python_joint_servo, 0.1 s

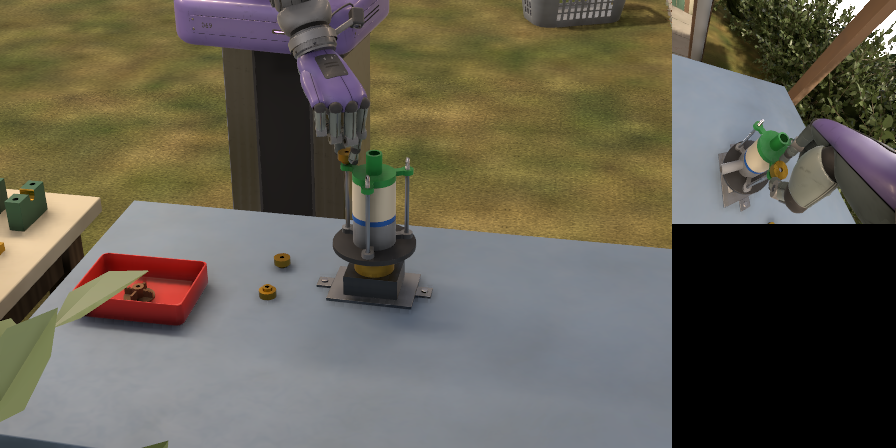R joints -32 90 25 12 -55 -20, 544 360 1003, 1 0 -100, 67 74 0, 7, tips 15 30 122, 15 67 123, 6 36 86, -9 32 79, -18 32 70. Torso joints 702. Base. Camera 1735 777 1561, -83 -30 -47, -33 94 -2
arm.servo_j([-0.555, 1.574, 0.025, 0.202, -0.953, -0.345])
arm.gripper.move(0.007)
arm.move_thumb(0.015, 0.030, 0.122)
arm.move_index(0.015, 0.067, 0.123)
arm.move_middle(0.006, 0.036, 0.086)
arm.move_ring(-0.009, 0.032, 0.079)
arm.move_little(-0.018, 0.032, 0.070)
torso.move(0.702)
base.move(0.000, 0.000, 0.000)

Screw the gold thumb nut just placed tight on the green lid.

arm.servo_j([-0.567, 1.575, 0.023, 0.149, -0.941, -0.256])
arm.gripper.move(0.000)
arm.move_thumb(0.016, 0.043, 0.117)
arm.move_index(0.017, 0.052, 0.120)
arm.move_middle(0.007, 0.035, 0.082)
arm.move_ring(-0.009, 0.031, 0.075)
arm.move_little(-0.016, 0.031, 0.066)
